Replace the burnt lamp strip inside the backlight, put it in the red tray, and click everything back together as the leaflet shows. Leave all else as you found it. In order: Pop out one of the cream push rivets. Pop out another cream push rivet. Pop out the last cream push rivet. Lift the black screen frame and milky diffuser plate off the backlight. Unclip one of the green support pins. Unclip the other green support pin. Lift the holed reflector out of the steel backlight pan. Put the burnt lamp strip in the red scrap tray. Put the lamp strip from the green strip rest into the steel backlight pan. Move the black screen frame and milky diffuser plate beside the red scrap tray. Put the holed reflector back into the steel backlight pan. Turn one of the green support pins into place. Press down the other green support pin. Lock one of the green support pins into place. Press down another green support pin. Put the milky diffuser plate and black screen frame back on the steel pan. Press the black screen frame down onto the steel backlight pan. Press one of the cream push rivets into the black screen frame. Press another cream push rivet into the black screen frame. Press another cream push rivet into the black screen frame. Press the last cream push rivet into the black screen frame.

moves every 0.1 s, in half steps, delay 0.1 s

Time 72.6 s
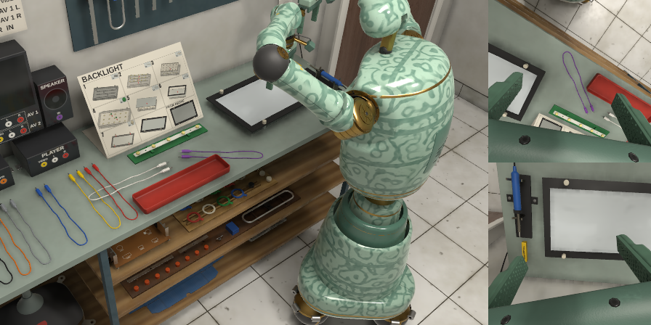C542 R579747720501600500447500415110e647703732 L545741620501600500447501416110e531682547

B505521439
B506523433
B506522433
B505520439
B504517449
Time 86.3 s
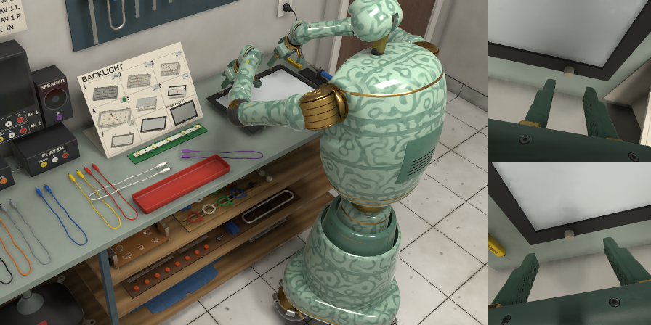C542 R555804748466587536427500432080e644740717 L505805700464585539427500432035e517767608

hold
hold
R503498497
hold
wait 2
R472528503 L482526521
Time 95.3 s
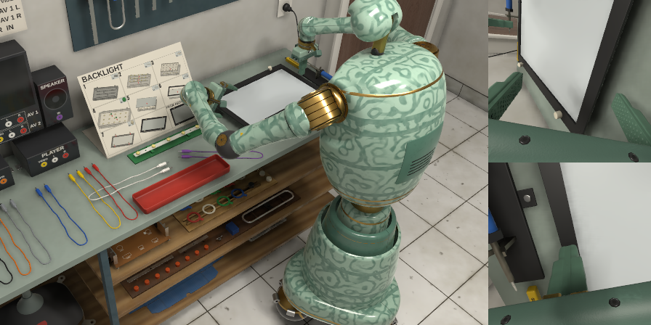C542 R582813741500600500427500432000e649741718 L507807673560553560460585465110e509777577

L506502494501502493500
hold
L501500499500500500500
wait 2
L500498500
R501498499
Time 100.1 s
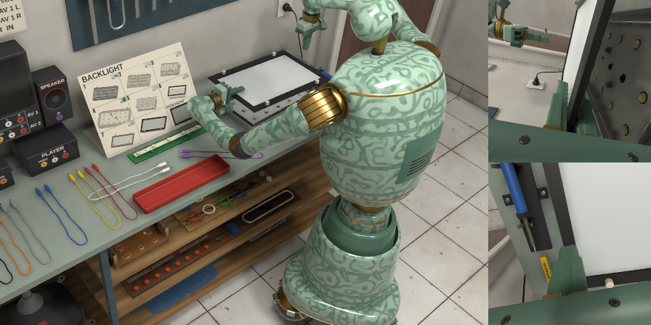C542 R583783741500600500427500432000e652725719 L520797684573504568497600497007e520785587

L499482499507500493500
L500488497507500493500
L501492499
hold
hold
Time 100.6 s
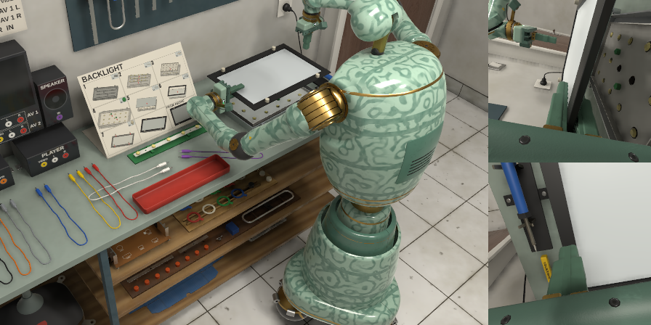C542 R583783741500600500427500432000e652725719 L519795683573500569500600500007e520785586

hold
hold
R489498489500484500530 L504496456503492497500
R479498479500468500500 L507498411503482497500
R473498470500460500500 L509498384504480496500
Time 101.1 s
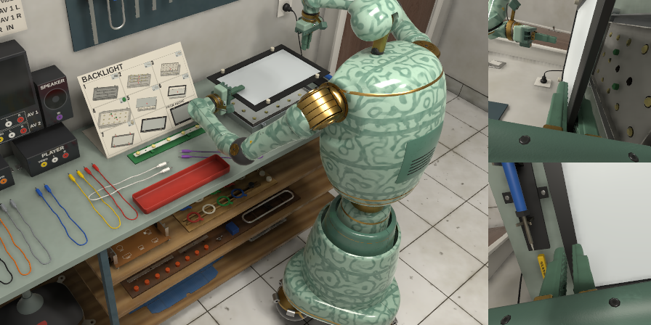C542 R581783740500600499432499426024e651725719 L519795678569501572499600499007e520787582

R473498470500460500500 L512494384506484494500
R475500474500460500500 L510496391504482496500
R475500474501460501500 L509496393503480497500
R475498472501460501500 L506496390504480499500
R475498472500460500500 L506496390506478497500
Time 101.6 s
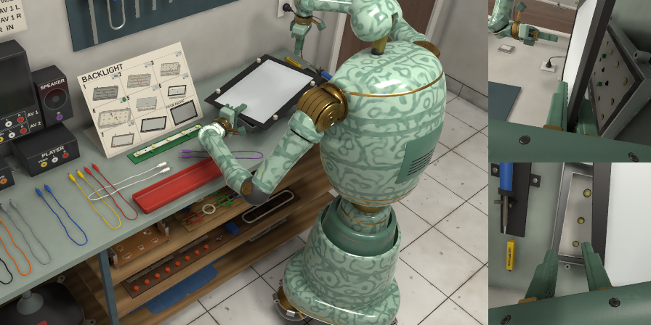C542 R574783733500600500464500407030e646727718 L521795649552500585500600500007e530793544

R475500474500460500500 L502498391504476496500e581488397
R475500474500460500500 L500498393503476497500e588484410
R475498474500462500500 L497498393504474499500
R473498473500460500500 L493496391506470497500
R475498472501460501500 L486498390506466497500
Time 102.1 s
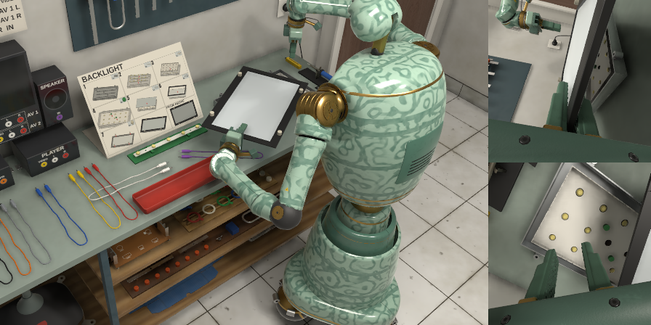C542 R567782726500600499500499400030e640729717 L520795619529500596500600500007e551788517

R476500473501460501500 L482500394504466499500
R475500474500462500500 L475504401504464499500
R475500474500462500500 L471508408504464499500
R473498473500460500500 L465514416504462499500
R475498474500460500500 L459516425506462500500
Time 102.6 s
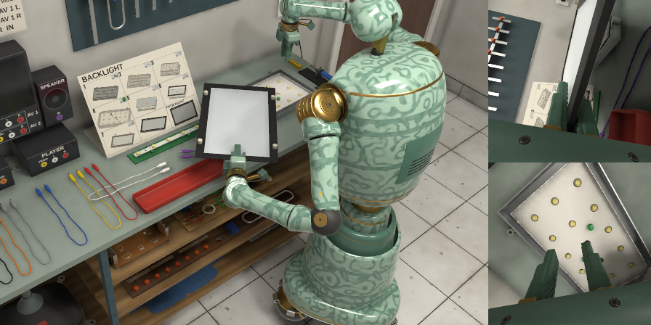C542 R560783719500600500536500407030e633731714 L514796593496500600500600500007e577781506

R475502474500460500500 L451518433506462500500e556524537
R475510474501462501500 L451516445504466501500e544532544
R479536479501468501500 L470510467504478501500
R486570483500476500500 L492502489506492500500
R493596493500488500500
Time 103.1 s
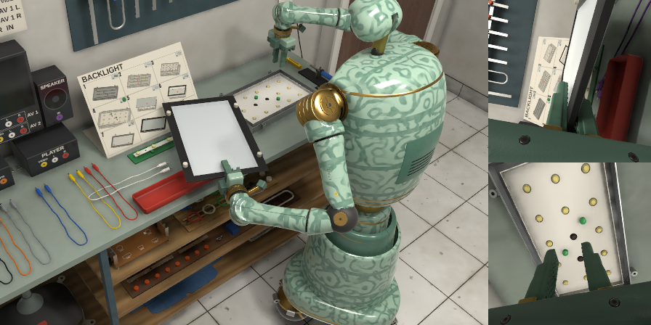C542 R554788713500600500565500424030e626735711 L504800579468500595500600500007e590784513

R497600497
R501566499
R501524499
hold
hold
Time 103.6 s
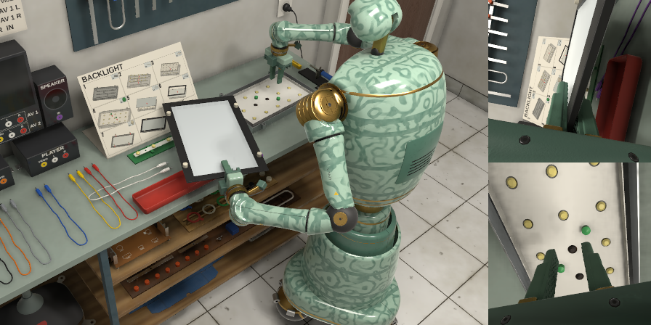C542 R553805712500600500567500426030e625746708 L504800579469500595500600500007e590784513

hold
hold
R501498501
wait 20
R510528487
R520558475
R523570472 L500496500
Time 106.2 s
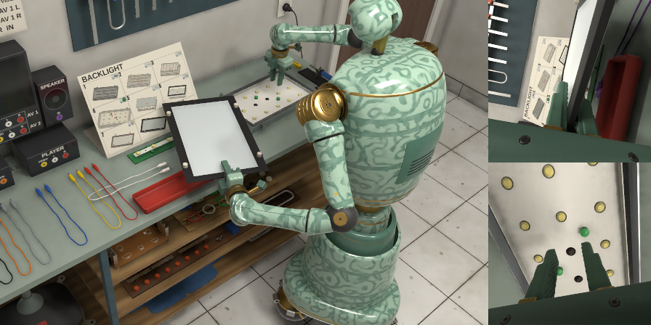C542 R554808711500600500567500426030e626747708 L504800579469500595500600500007e590784513

R517564477
R511550486
R506536494
R501520499
hold
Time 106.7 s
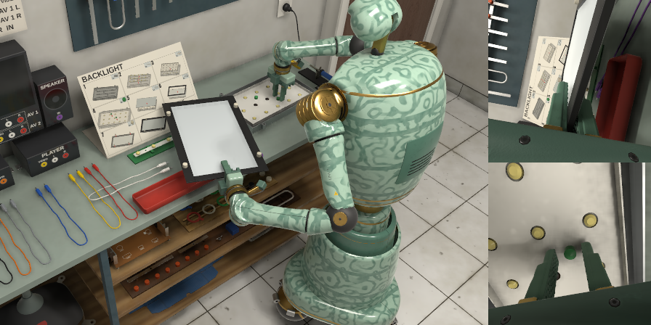C542 R557822707500600500567500426030e629756707 L504800579469500595500600500007e590784513

hold
R500498500500500500470
Re500492503
hold
hold
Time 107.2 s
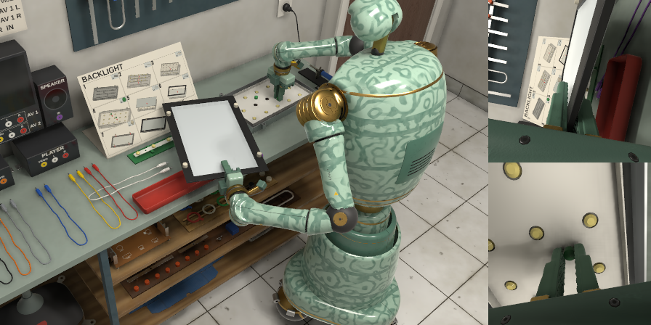C542 R557823707500600500567500426013e629756707 L504800579469500595500600500007e590784513

R501498501
R501490501
R500482500
R500482500
hold
hold
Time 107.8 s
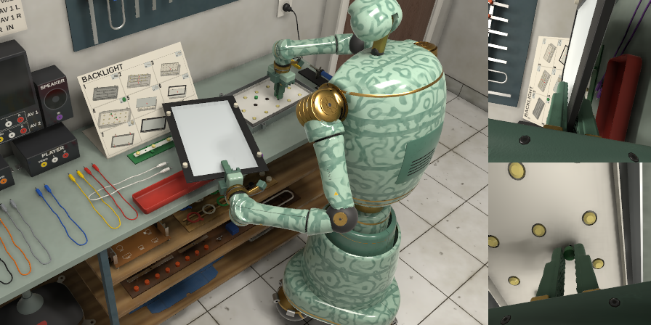C542 R557820707500600500567500426013e629754708 L504800579469500595500600500007e590784513

R501500499
R501506499
R501510499500500500517
R501508499
hold
hold
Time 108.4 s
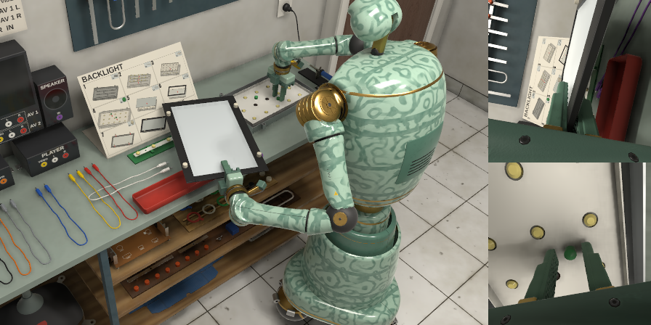C542 R557822707500600500567500426030e629755707 L504800579469500595500600500007e590784513

R494496500
R469480500
R438466500
R418474500
R409490500
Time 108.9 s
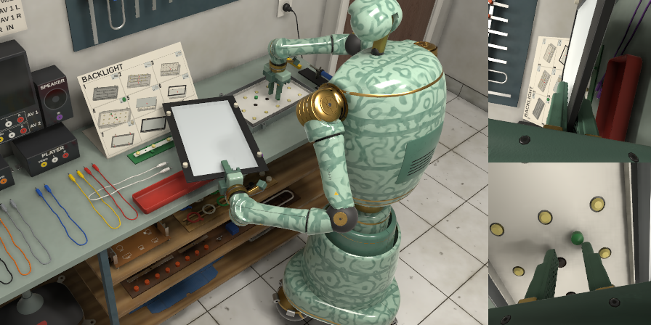C542 R551819707500600499567499426030e622753704 L504800579469500595500600500007e590784513

R424510500
R453528498
R480532500
hold
R499504501
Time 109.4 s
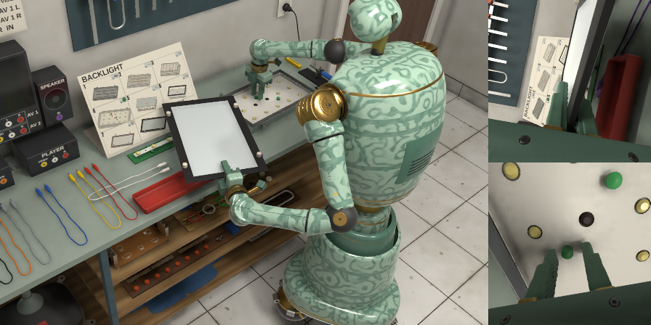C542 R535822706500600499567499426030e602752686 L504800579469500595500600500007e590784513

hold
R500500500
hold
R501500501500500500470
hold
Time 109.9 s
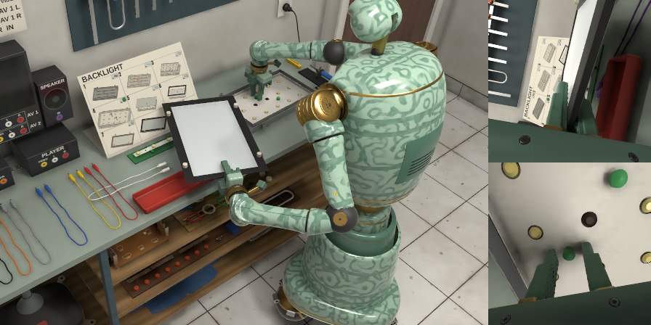C542 R534823707500600500567500426030e602752685 L504800579469500595500600500007e590784513

R501498499
hold
R501494499
R501486499
R501480499
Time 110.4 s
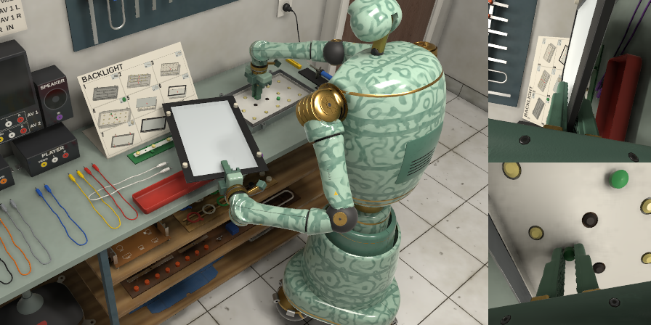C542 R535823707500600500567500426013e602752685 L504800579469500595500600500007e590784513

hold
hold
hold
hold
R501506499
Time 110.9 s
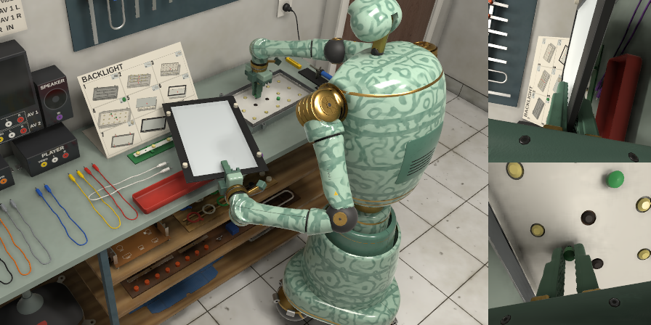C542 R535820707500600500567500426013e603751687 L504800579469500595500600500007e590784513

R500512500500500500517
hold
hold
hold
R504496499
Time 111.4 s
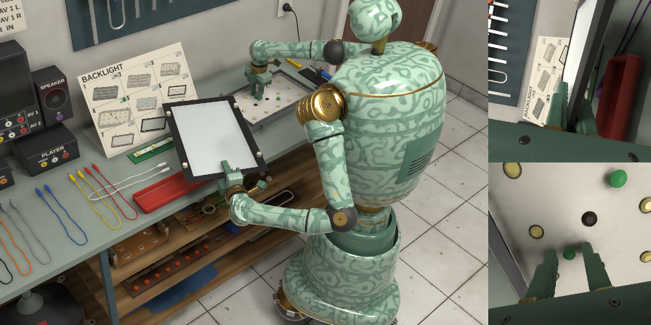C542 R534822707500600500567500426030e602752685 L504800579469500595500600500007e590784513

R517484489
R533470479
R551470469
R569482456500498500500e579502571
R584494448500498500485
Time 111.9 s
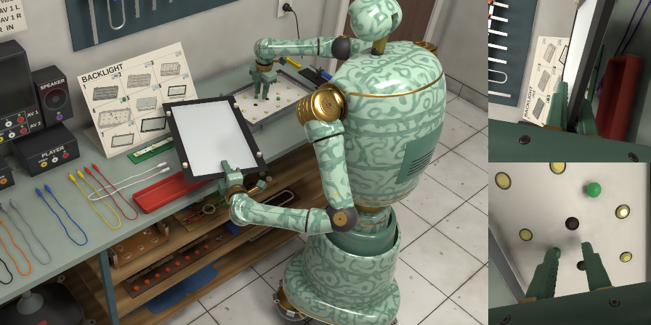C542 R541818703500600500567500426030e612753697 L504800579469500595500600500007e590784513

R589498445499498499500
R577504452
R557514463
R534524477
R517528492
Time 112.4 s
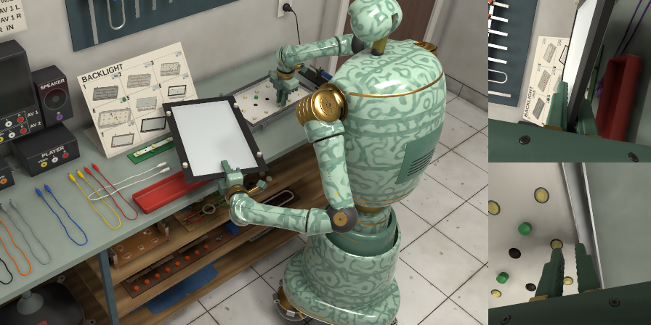C542 R560818691499600500568501427015e630754708 L504800579469500595500600500007e590784513

R506522497
R500510500
hold
hold
R501500499500500500485
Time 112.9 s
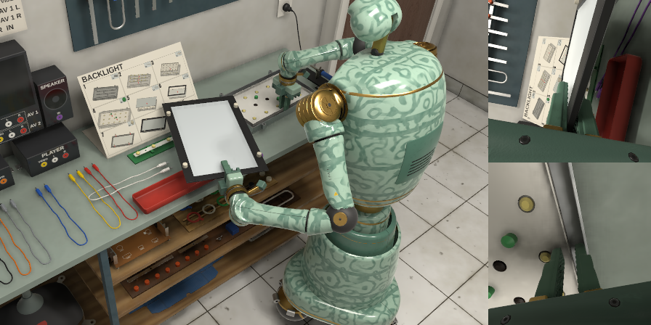C542 R562823690500600500568500427015e631757708 L504800579469500595500600500007e590784513

hold
hold
hold
R500496500
R500486500
R500472500
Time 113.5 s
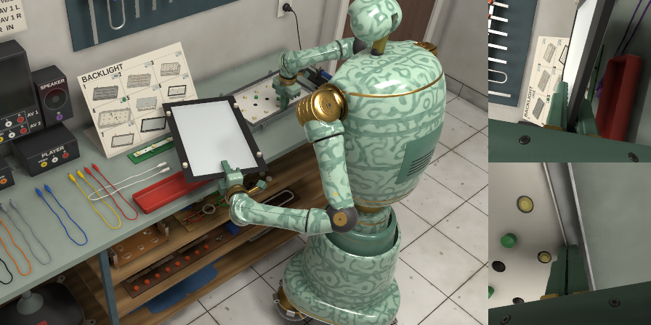C542 R562823690500600500568500427001e631757708 L504800579469500595500600500007e590784513

R500450500
R501436499
R501454499
R503482500
hold
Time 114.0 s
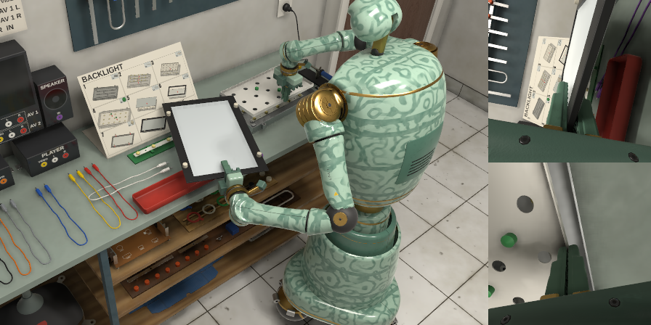C542 R562812689500600500568500427001e631750710 L504800579469500595500600500007e590784513

hold
hold
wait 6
R500498500501500501500
hold
R500478500
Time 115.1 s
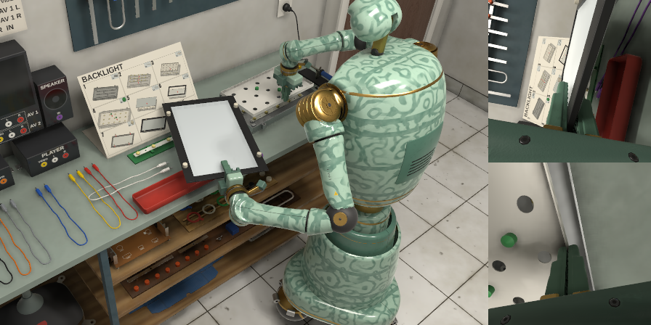C542 R562812690500600500568500427001e631750710 L504800579469500595500600500007e590784513

R501436499
R500404492500502500500
R497398475500508500500
R492418452500518500500 L518496513504502501500
R489454426501528501500 L554496543504510501500
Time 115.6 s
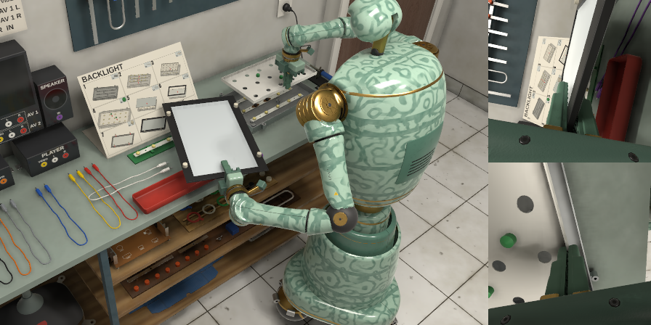C542 R562793686500600500565500424001e630739712 L504800579469500595500600500007e590784513

R488482411500536503500 L583496567506518503500
R488494405500538503500 L595494575506520503500
R488498405499538501500 L596494574507520501500
R488498405499536501500 L595494572506520500500
R486498404500536503500 L596494574506520500500
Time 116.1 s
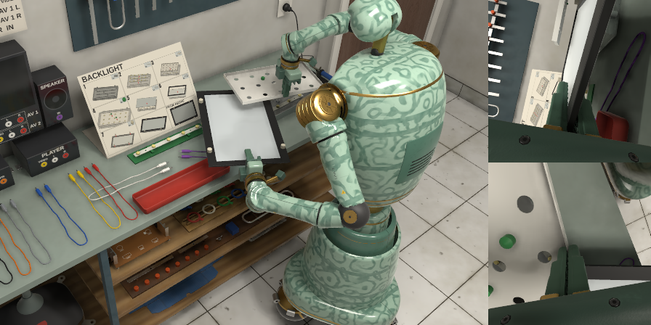C542 R558789663499600501536501407001e619730706 L526800597483500599500600500007e599783516

R486498407500536503500 L596494574507520501500
R486498407499536501500e448486448 L595494572507520501500e534506531
R488498405499536501500 L595494572506520500500
R489510415500532503500 L579494560506516500500
R492532441500524503500 L542494531
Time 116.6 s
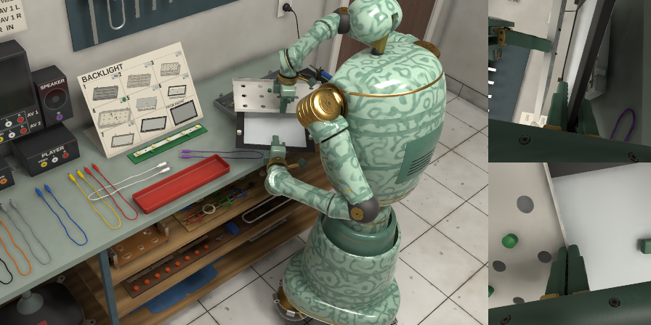C542 R555790638498600501504501400001e604724693 L550800616501501600501600499007e607783521

R494544466499514501500
R497534486
R501518496
R501506499501500501500 L503496500
R501502499501500501517
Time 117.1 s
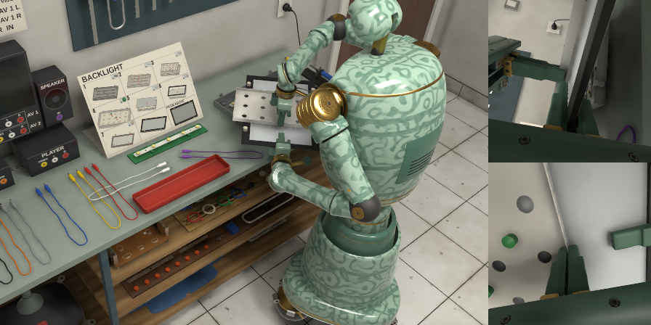C542 R554797632498600501495501400001e599728687 L553800619503501600499600499007e608783522

R500500500
hold
hold
hold
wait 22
R501456504500498500500
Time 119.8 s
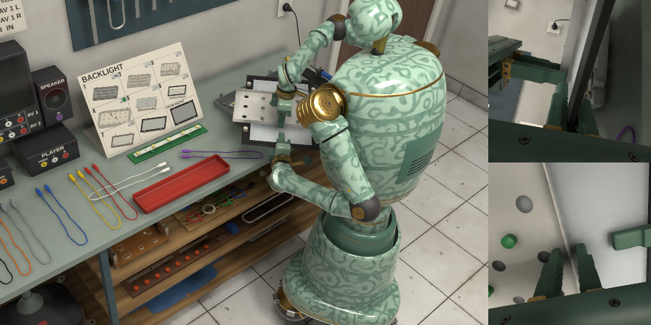C542 R554798632497600502495502400017e599728687 L553800619503501600500600499007e608783522

R500418514500496500516
R497428551500486500500
R494464585499474499500e539506551 L494496494
R491490607500468497500 L462498473506492500500
R493500612501468499500 L428498445506484500500
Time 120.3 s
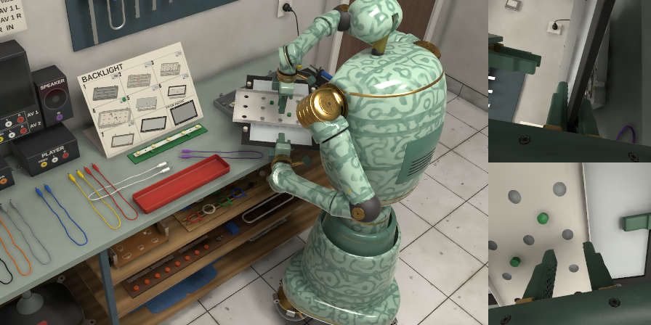C542 R553785641497600501505501400033e604722693 L553800618503500600500600500007e608783522

R493506606501468499500 L411496428504482501500e479500484
R493514606501468499500 L408498425503482500500
R493526606501468499500 L405498428503480500500
R494536605501468499500 L405498428503480500500
R494542599501470499500 L407496426504480501500
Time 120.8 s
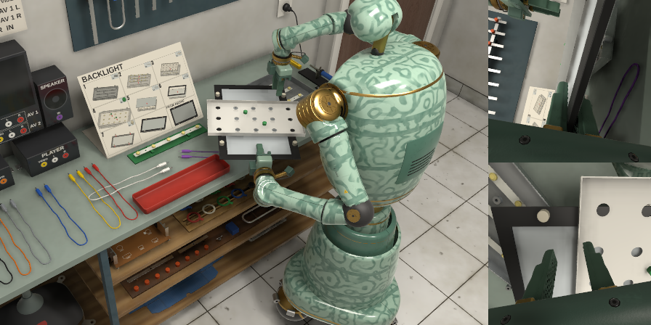C542 R550788670499600500534501406033e615731704 L531800600487500599500600500007e601783517

R494550596503472500500 L407496426504482501500
R494554593501472501500 L407498426503482500500
R494558593500472500500 L411498430503482500500
R493558592501474499500 L444496455504486501500
R494554585503476500500 L479494484
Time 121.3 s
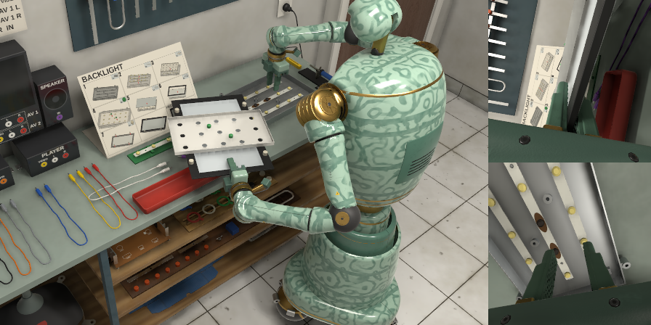C542 R549802696500600499558499419033e621743706 L507800581471501596500600499007e591783512

R497532554501484501500
R499510518
R497498500
hold
R500500500501500501500
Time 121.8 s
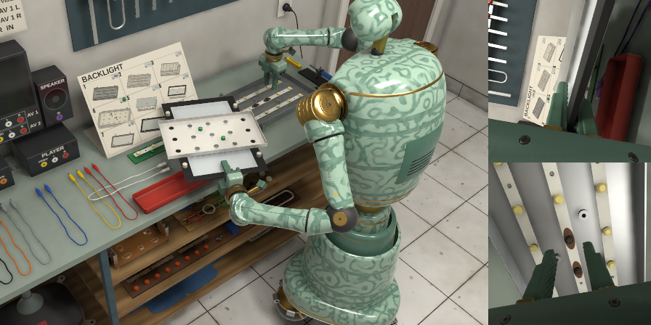C542 R548809708500600499567499426033e620748704 L504800579468501595500600499007e590784512

hold
hold
hold
hold
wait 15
R493540496501498501500
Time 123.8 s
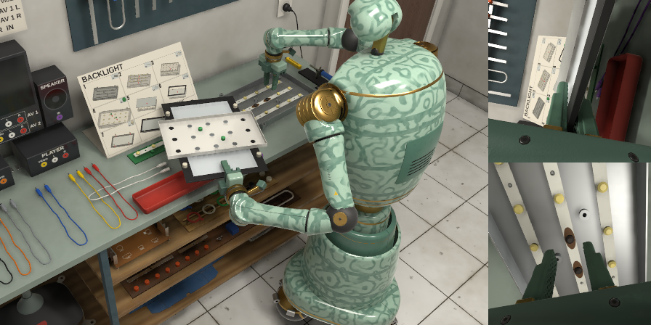C542 R547809708500600500567500426033e620748704 L504800579468501595500600499007e590784512

R489578494503498500500
R490580496
R496556499
R500528500
R501510499
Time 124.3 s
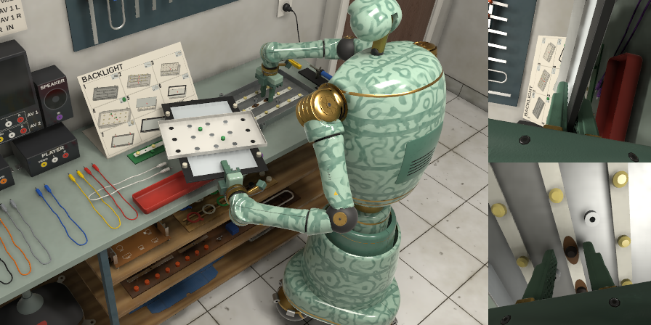C542 R546825707500600501568500427033e617756699 L504800579468501595500600499007e590784512

hold
hold
hold
R500498500500498500466
hold
hold
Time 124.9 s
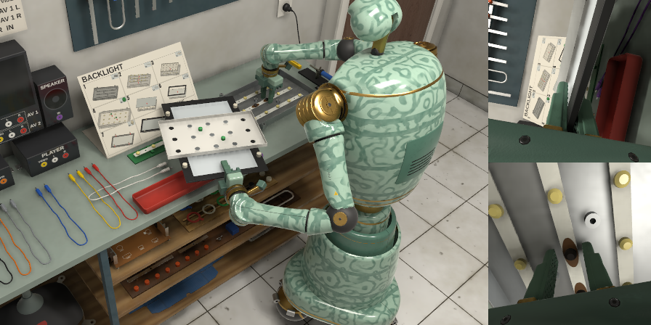C542 R546825707500600501568501427017e617756699 L504800579468501595500600499007e590784512

hold
R500490500
R500474500
R501448501501500501500
R503420500
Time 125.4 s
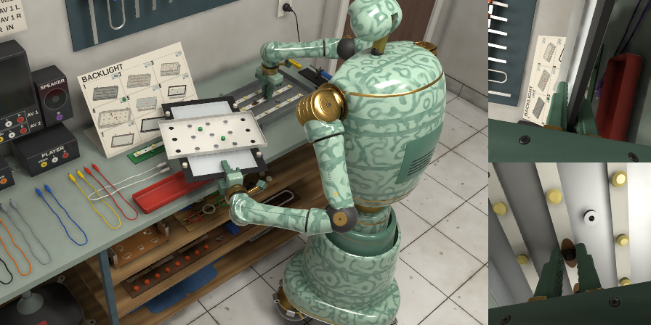C542 R545822707500600501569501427017e617755699 L504800579468501595500600499007e590784512

R504424499
R503460497499500499500 L501496499
hold
hold
hold
